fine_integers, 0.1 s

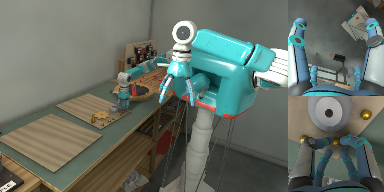R 287 -464 888, 0 -1 -100, -100 -2 0, 26, tips 0 -20 123, 20 0 123, 0 19 123, -20 0 123. L 484 124 1242, 0 0 -100, 0 -100 0, 126, tips 0 73 123, 73 0 123, 0 -73 123, -73 0 123. Base. Camera 986 507 1504, -62 -68 -40, -76 65 7
28684,-46393,88768,22393,-21947,46,2552,0,-1957,12331,1953,0,12293,0,1935,12277,-1974,0,12312,48432,12416,124200,31413,4,-12,12610,0,7272,12312,7279,0,12309,0,-7278,12309,-7280,0,12308,0,0,0

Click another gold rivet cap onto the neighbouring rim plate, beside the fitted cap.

28677,-46466,87244,22386,-22000,65,2568,0,-1898,12256,1908,0,12282,0,1937,12264,-1934,0,12335,48424,12419,124203,31413,4,1,12610,0,7273,12312,7279,0,12309,0,-7278,12309,-7281,0,12308,20,-1,0
